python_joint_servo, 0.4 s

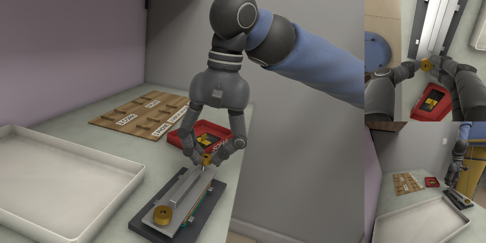R joints 19 -5 -8 90 -8 -110 41, 786 -90 78, 1 0 -100, 91 -40 1, 16, tips 0 -21 176, 15 18 178, -15 19 178. Torso joints 931. Base. Camera 919 308 318, -16 -91 -39, -99 13 11
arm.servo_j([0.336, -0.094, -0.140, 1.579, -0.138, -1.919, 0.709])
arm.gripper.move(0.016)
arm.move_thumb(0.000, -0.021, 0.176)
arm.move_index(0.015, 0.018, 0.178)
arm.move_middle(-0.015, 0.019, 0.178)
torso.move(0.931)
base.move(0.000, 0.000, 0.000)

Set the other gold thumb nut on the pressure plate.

arm.servo_j([0.334, -0.092, -0.141, 1.565, -0.137, -1.902, 0.710])
arm.gripper.move(0.002)
arm.move_thumb(0.000, -0.007, 0.171)
arm.move_index(0.015, 0.008, 0.174)
arm.move_middle(-0.015, 0.009, 0.175)
